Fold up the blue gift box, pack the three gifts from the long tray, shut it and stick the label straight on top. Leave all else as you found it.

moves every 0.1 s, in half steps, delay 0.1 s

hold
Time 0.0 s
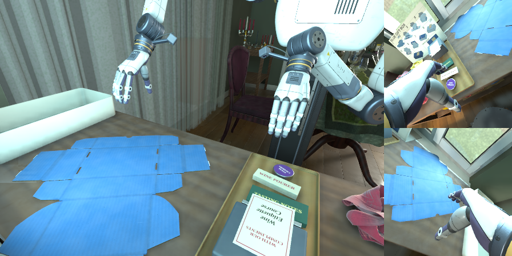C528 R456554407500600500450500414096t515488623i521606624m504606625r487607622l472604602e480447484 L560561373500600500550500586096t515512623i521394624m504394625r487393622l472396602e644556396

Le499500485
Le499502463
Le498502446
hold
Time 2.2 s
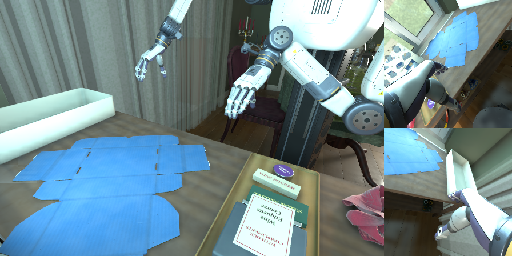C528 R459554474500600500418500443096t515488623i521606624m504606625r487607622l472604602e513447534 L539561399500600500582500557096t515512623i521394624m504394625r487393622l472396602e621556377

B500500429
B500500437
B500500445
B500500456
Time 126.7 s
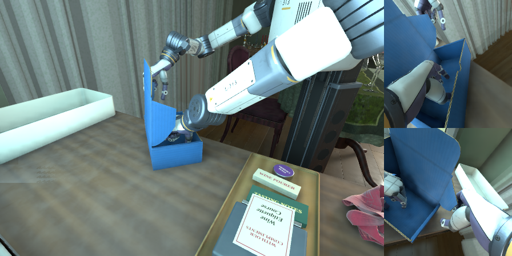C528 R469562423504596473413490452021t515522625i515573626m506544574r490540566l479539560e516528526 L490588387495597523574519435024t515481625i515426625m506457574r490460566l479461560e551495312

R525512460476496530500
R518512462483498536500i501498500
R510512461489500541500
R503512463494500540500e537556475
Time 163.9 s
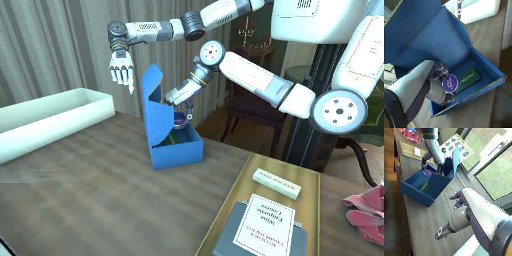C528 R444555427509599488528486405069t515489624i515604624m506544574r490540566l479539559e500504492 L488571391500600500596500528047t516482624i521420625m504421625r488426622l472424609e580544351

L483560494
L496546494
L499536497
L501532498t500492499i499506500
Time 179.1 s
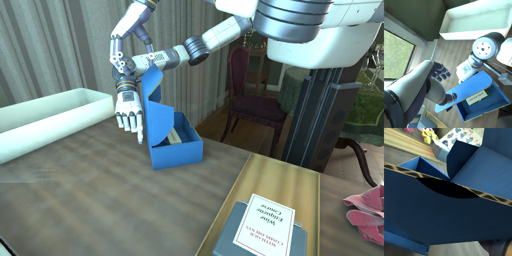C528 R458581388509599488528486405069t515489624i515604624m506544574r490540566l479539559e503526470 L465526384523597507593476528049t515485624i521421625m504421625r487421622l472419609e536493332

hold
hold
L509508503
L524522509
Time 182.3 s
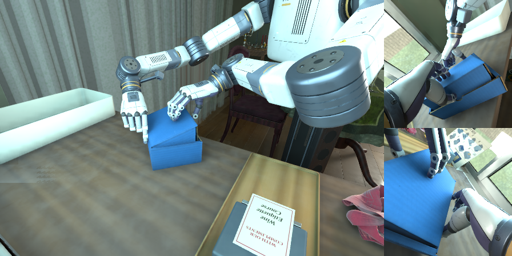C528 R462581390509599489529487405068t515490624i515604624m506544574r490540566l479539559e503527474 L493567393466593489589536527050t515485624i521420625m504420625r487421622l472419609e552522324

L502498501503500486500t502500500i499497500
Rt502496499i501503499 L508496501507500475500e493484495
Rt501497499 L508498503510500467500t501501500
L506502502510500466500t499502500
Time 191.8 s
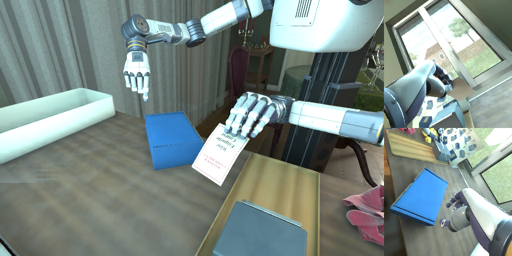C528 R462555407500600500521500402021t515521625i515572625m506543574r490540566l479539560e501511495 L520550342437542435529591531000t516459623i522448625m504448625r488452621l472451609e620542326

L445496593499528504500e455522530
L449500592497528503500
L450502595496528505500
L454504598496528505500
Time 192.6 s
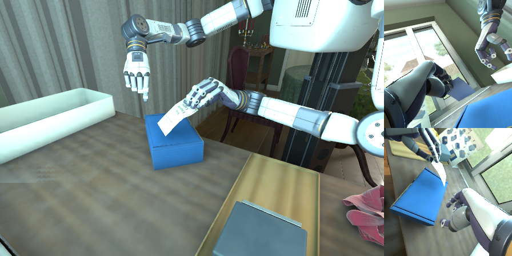C528 R462555407500600500521500402021t515521625i515572625m506543574r490540566l479539560e501511495 L498550382415536462533593516000t516459623i522448625m504448625r488452621l472451609e601551340

L471542551497516501500
L484554526501508498500
L498556510502504494500
L509548503504502489500
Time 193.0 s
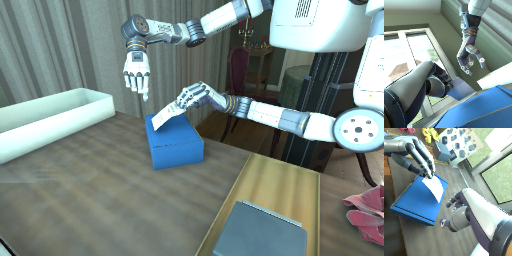C528 R462555407500600500521500402021t515521625i515572625m506543574r490540566l479539560e501511495 L491559394411535472533594511000t515459623i520448625m504448625r488453621l472451609e595552346

L516540502504500482500
L516532502506500479500
L512528502506500479500
L506516502505500487500
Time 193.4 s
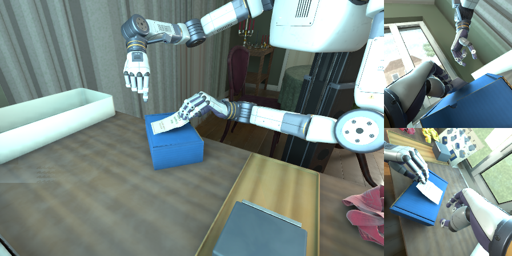C528 R462555407500600500521500402021t515521625i515572625m506543574r490540566l479539560e501511495 L494566394415545473543590513000t515459623i520448625m504448625r488453621l472451609e598553346

hold
hold
hold
R513510483
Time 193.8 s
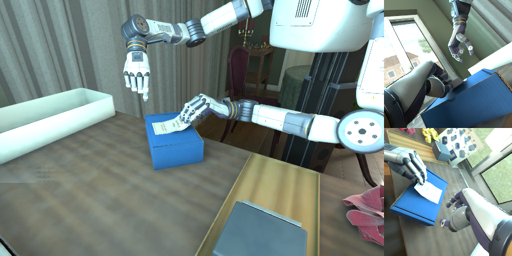C528 R462555407500600500521500402021t515521625i515572625m506543574r490540566l479539560e501511495 L495569395417550474548587515000t515459623i520448625m504448625r488453621l472451609e599553347

R524520464
R537528445
R542530439 Lt501489496i500508497r500501499
R547536436500498500500
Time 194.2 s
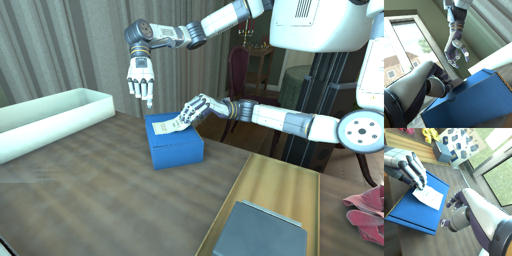C528 R467559399500600500521500402021t515521625i515572625m506543574r490540566l479539560e502513492 L495569395417550474548587515000t515459623i520448625m504448625r488453621l472451609e599553347

R543538441
R530538458
R517540476
R507542494
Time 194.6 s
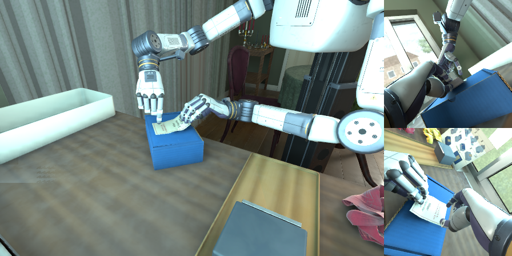C528 R475567388500600500521500402021t515521625i515572625m506543574r490540566l479539560e504518483 L495568395417550474548587515000t515459623i521448625m504448625r488453621l472451609e599553347

R503544499
R502542501e508510496
R502542501
R502544505
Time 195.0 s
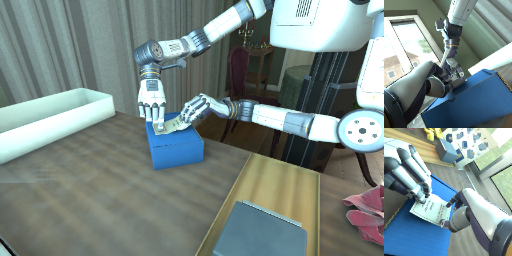C528 R475572388499600499521500402023t516520624i515572625m506543574r490540566l479539560e505520482 L495568395417550474547587515000t516459623i521448625m504448625r488453620l472451609e599553347

hold
R500544506t500507499i500497500m500500499r500500499l500500499
Rt500512498i501493499m500500497r500500497l501500497
Rt500514498i501491499
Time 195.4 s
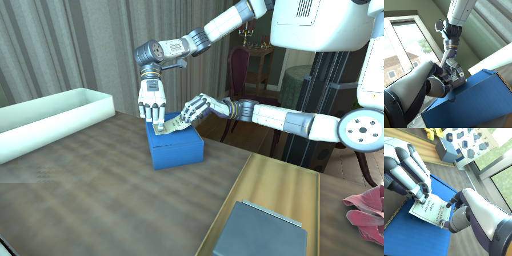C528 R475572387499600500521500402023t516518624i515570625m506543574r490540566l478539559e505519482 L495568395417550474547587515000t516459624i521448625m504448625r488453620l472451609e599553347

Rm500500497r500500497 Lt500495498i500504498m500502499
Rm500500497r500500497l501500497 Lt501500500i500501500m500501500
Rm500500497 Lt500502500i500498500m500498500r500498500l500498500
Rm500500497r500500497 Lt500504500i500495500m500495500r500495500l500495500
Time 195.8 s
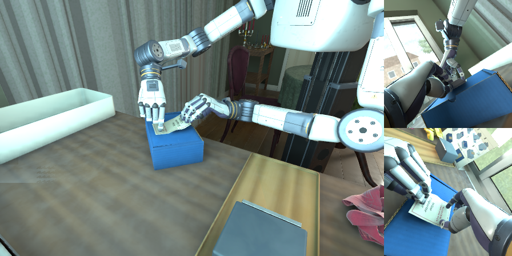C528 R475572387499600499521500402022t516518624i516568624m506543570r490540562l479539556e505519482 L495568395417550474547587515000t516461624i521448625m504448626r488453620l472451609e599553347

Rm500500497r500501497l500500498 Lt500507500i500491500m500490500r500487501l500489500
Rt500513498i500495499m500500497l500500498 Lt499508500m500492500r500488501l500488500
Rt500512499m500500497r500501497l500501498 Lt499507500r500491501
Rm500500497l500501498 Lt499505500r500496501l500495500
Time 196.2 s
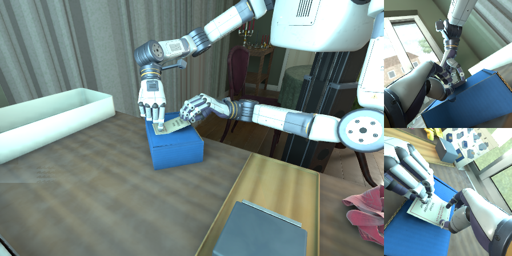C528 R475572388499600500521500402022t516518624i515567624m506544566r490540559l479539553e505519482 L495568395417550474547587515014t516469624i521440625m504439625r488441621l472440609e599553347

Rt500511499i501497500m500501498r500501498 L500502500r500498500
Rt500510499l500501499 L506502500t499502500
Rt500509499i501499500r500502499 L512504502t499501500r500499500
Rm500500501r500501500l500501500 L519502505t498500500
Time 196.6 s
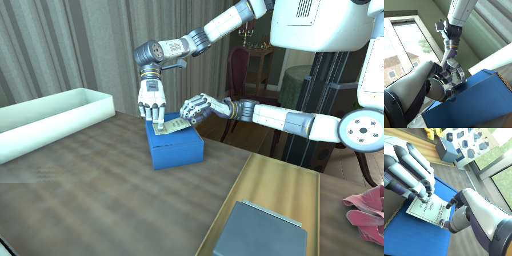C528 R475572388499600500521500402021t516519624i516566624m506544564r490541557l478541551e505519482 L496568395417549474547587515019t516472625i521439625m504438625r488439621l472436609e599553347

Rt499508500i500500501r500501501l501500501 L526502510t498499500
Rt499510499i500498500m500500502 L531500509t499497500
Rt499512499i500496500m500501500 L518502504t500496500
Rt500511499i501498500r500500499 L506504500
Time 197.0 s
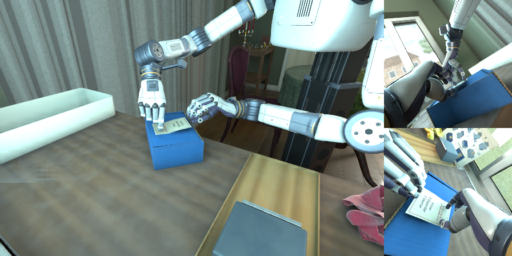C528 R475572388499600500521500402021t516519624i516566624m506544565r490543558l479541552e505519482 L502568397417550474547587515017t514471625i521439625m504438625r488438622l472436609e602553347

Rt500509499i500499500m500500499
Rt500507500i500501501m500499501r500500501
Ri500502501m500499502r500499502l500500501
Rt500505500i500503501m500499503r500499503l500499502
Ri500504501m500500504r500499503l500499503
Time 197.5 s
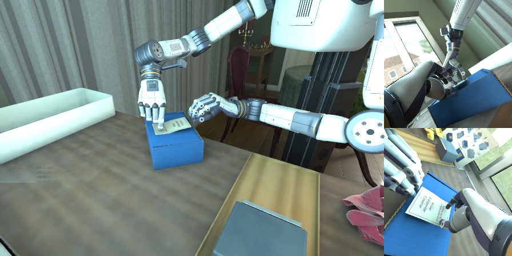C528 R475572388499600500521500402021t516519624i516566624m506544566r490542559l479541553e505519482 L503568397417550474547587515014t515468624i521439625m504438625r488438622l472436609e603553347

Rt499504500m500500504r500499503l500499503 L491504497
Rr500499503 L489506496
Ri499504501m500500503l501500502 L489506496
Rr500500502
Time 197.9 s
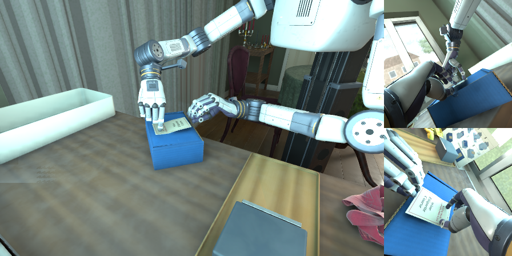C528 R475572388499600500521500402021t516519624i516567624m506544570r490540562l478540556e505519482 L502569397417550474547587515014t515468624i521439625m504438625r488438622l472436609e603553347

Rt499503500m500500502l500500502
hold
Ri500505501
Rm500500501r500500501 L499502497t500507500i500493500m500493500r500493500l500492500
L520494497t500519500i500481500m500485500r500483500l498482500e511498487
Rt500505500i500503501 L543484492t501530500i500473500m500472500r500476501l499475499
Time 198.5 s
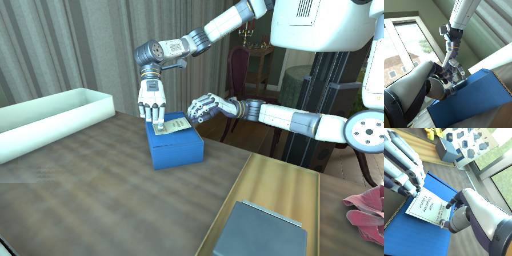C528 R475572388499600500521500402021t516519624i516567624m506544572r490541564l478540558e505519482 L502568397417550474547587515017t514469625i521438625m504437625r488437622l472435610e603553347

Rt500508500i500500501m500500498r500500498l501500498 L562472476t501534499i500464499m500467500r500467501l500474496
Rt500509499i500498500m500500497r500500497 L569462457t501525499i500473499m500474501r500474501l501480495
Rm500500497l501500498 L569458438t500516498i500484498m500482499r500481498l502488495
R502538505i500499500m500500498r500500498l500500498 L566458430l501492496
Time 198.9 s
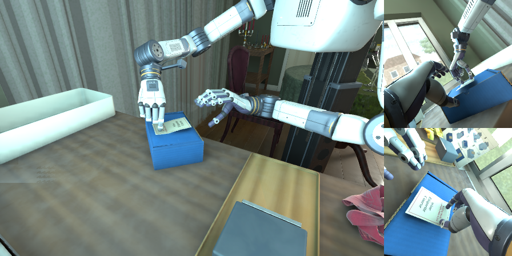C528 R475572388499600500521500402021t516519624i516566624m507544570r491541562l479540557e505519482 L516561392417550474547587515095t515508624i521396625m504400626r488399623l471401605e615549336

R502518505t500507500i500502501m499500500r499500500l501500500 L556464435l500495497
R506496507t500502500i500506501m500500502r500500502l500500502 L541472451e532462448
R524478511t500498500i500508501m500499504r500499503l500499503 L520484473r500499500e513476471
R545468516i499508501r500500502
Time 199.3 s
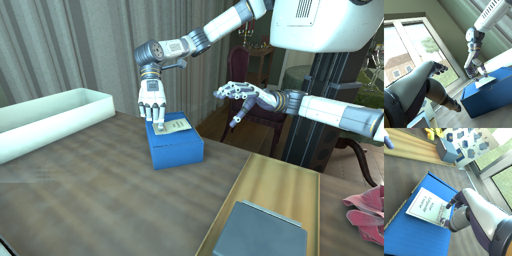C528 R476572388500600500521501402017t516524624i515568625m506543570r490540562l479540556e505520483 L526555381417550475548587515096t515512623i521395625m504394625r487394621l472398603e622542326

R569474521i499504500m500500503r500500502l500500502
R577496524i500501500
R560520518r500500502l500500501
R533538510
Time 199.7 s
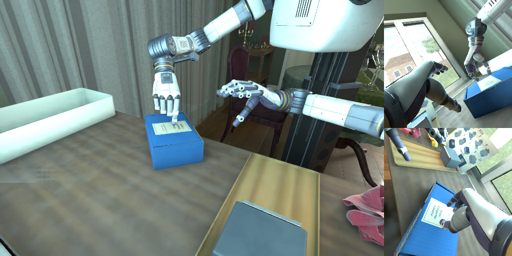C528 R488567392500600500521500402024t515520624i515575625m506543574r490540565l479539559e506521492 L527554380417550474548587515096t515512623i521395625m504394625r487393621l472398604e622541325

R511546504
R504544501
R499534502
Rt499500501
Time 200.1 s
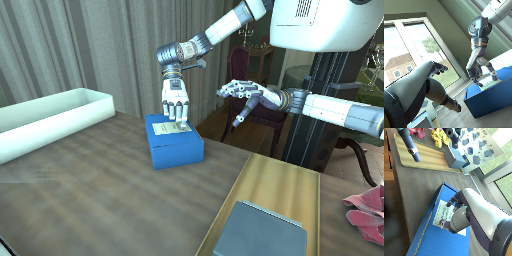C528 R492572393500600499521499402025t516519624i515574625m506543574r490540566l479539560e509524494 L527554380417550474547587515096t515512623i521395625m504394625r487393621l472398604e622541325

hold
R499528504t499498501i499506501
R498508506t499497501i499507501
R498484506i499508501
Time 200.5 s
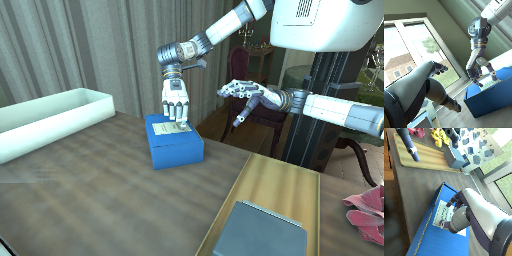C528 R492572393500600499521500402025t515518624i515573625m506543574r490540566l479539560e509523493 L528554380417550474547587515096t515512623i521395625m504394625r487393621l472398604e622541325

R498458506t500496501i500508501e487478512
R496436511t500494500i500507500
R489438536t501484500i501514500
R480448561
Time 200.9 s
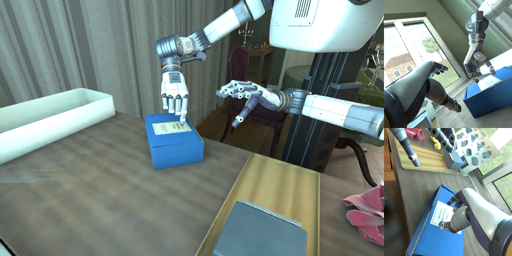C528 R491565394500600500521500402034t515514625i515582626m506543574r490540566l479539560e507520496 L527554380417550474548587515096t515512623i521395625m504394625r487393621l472398604e622541325

R476460577t500490499
R474462578
R475464580
R476464577
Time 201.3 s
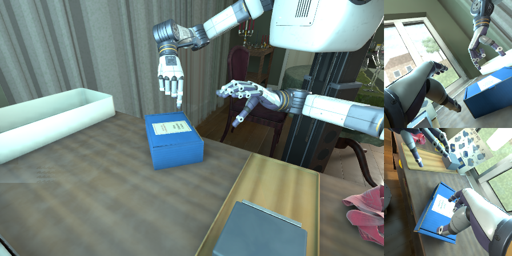C528 R486555410500600500521500402054t515500624i515594626m506543574r490540566l479539560e507514510 L527554380417550474548587515096t515512623i521395625m504394625r487393621l472398604e622541325

R479470569
R482476555
R489486530
R497496509
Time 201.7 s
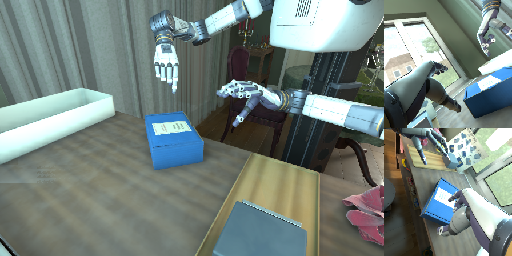C528 R482549423500600500521500402054t515500624i515594626m506543574r490540566l479539560e509510519 L527554380417550474548587515096t515512623i521395625m504394625r487393621l472398604e622541325

hold
hold
hold
hold
hold
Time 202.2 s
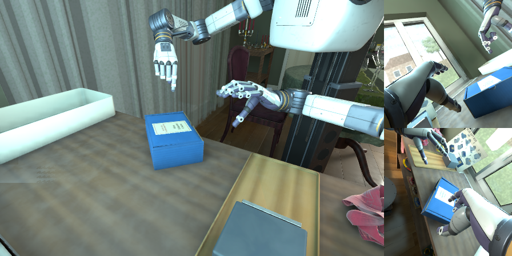C528 R482549423500600500521500402054t515500624i515594626m506543574r490540566l479539560e509510519 L527554380417550474548587515096t515512623i521395625m504394625r487393621l472398604e622541325

L504498501
L506498502
L506498502
hold
hold
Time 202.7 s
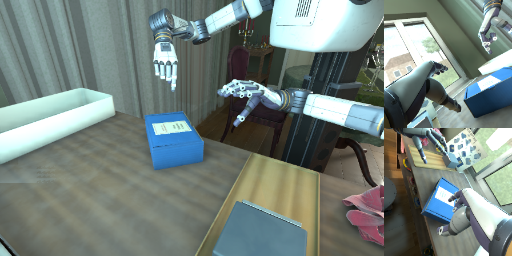C528 R482549423500600500521500402054t515500624i515594626m506543574r490540566l479539560e509510519 L528554380417550474548587515096t515512623i521395625m504394625r487393621l472398604e623541325

hold
hold
hold
hold
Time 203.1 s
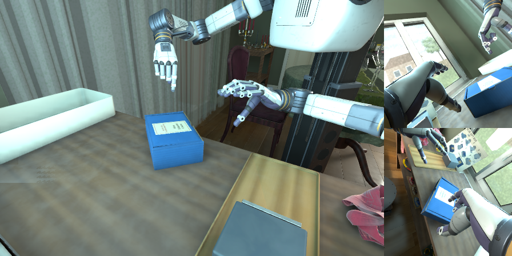C528 R482549423500600500521500402054t515500624i515594626m506543574r490540566l479539560e509510519 L528554380417550474548587515096t515512623i521395625m504394625r487393621l472398604e623541325

hold
hold
hold
hold
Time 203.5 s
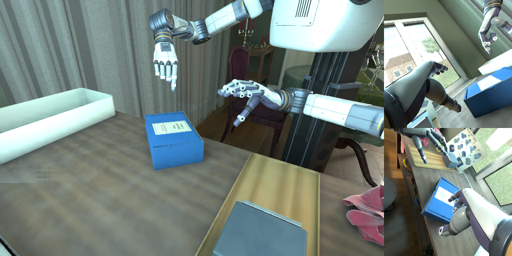C528 R482549423500600500521500402054t515500624i515594626m506543574r490540566l479539560e509510519 L528554380417550474548587515096t515512623i521395625m504394625r487393621l472398604e623541325

done
